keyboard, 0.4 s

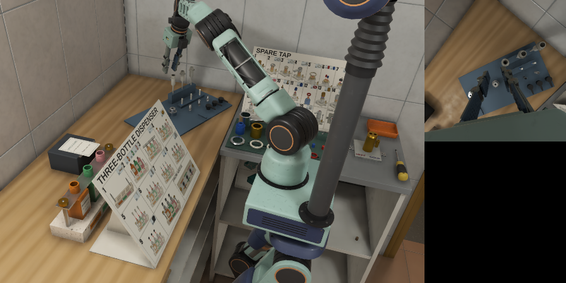R -130 673 1489, -20 95 23, 76 0 65, 33. Base. Camera 1722, 4 57 82, 100 -7 0

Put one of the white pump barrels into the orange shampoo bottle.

> d11 f14 w36 i1 e2
